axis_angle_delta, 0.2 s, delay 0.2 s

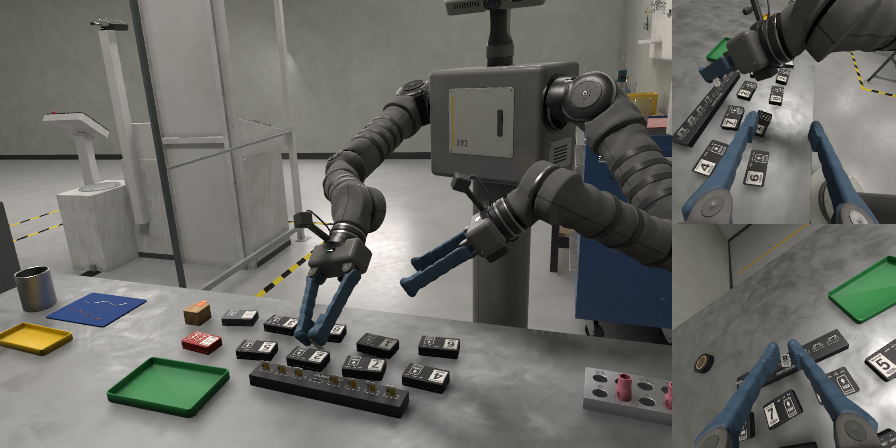R 781 155 89, 76 32 -56, 19 -94 -28, 13. L 566 183 123, 41 -71 -58, -87 -50 0, 80. Camera 1209 731 475, -62 -73 -29, -74 67 -7

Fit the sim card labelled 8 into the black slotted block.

right position: 1.8 1.7 -2.1; rotation: -0.58 -0.68 0.44 21.9; gripper: 0.7
left rotation: -0.79 -0.18 -0.58 0.1
